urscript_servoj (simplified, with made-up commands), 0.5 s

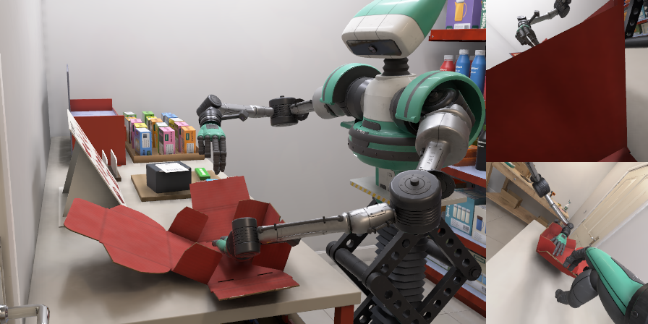R joints 50 66 -44 105 121 -62 -59, 454 -175 1030, 7 34 -94, 15 93 35, 48, tips 15 15 124, 24 78 126, 6 78 125, -10 40 66, -22 39 60. L joints 55 43 -63 69 122 -73 -90, 482 144 855, -8 -32 -94, 13 94 -33, 29, tips 55 -104 74, 27 -143 97, 4 -153 102, -18 -145 98, -40 -123 86. Torso joints 296. Base. Camera 840 1270 1379, -29 -93 -22, -95 30 1
right: servoj([0.8798, 1.1575, -0.7741, 1.8283, 2.1167, -1.0822, -1.0281])
right: rq_move(127)
right: set_thumb([0.015, 0.015, 0.124])
right: set_index([0.024, 0.078, 0.126])
right: set_middle([0.006, 0.078, 0.125])
right: set_ring([-0.010, 0.040, 0.066])
right: set_little([-0.022, 0.039, 0.060])
left: servoj([0.9624, 0.7424, -1.1039, 1.2064, 2.1334, -1.2777, -1.5772])
left: rq_move(177)
left: set_thumb([0.055, -0.104, 0.074])
left: set_index([0.027, -0.143, 0.097])
left: set_middle([0.004, -0.153, 0.102])
left: set_ring([-0.018, -0.145, 0.098])
left: set_little([-0.040, -0.123, 0.086])
set_torso([0.296])
set_base([0.000, 0.000, 0.0000])

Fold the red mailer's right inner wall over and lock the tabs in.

right: servoj([1.3200, 0.8899, -0.9498, 1.6746, 1.6815, -1.3818, -0.6948])
right: set_middle([0.006, 0.079, 0.125])
right: set_little([-0.021, 0.039, 0.060])
left: servoj([0.9570, 0.7477, -1.1259, 1.2321, 2.0661, -1.2277, -1.5726])
left: rq_move(176)
left: set_thumb([0.057, -0.104, 0.074])
left: set_little([-0.040, -0.123, 0.085])
set_torso([0.295])
set_base([0.000, 0.000, 0.0001])
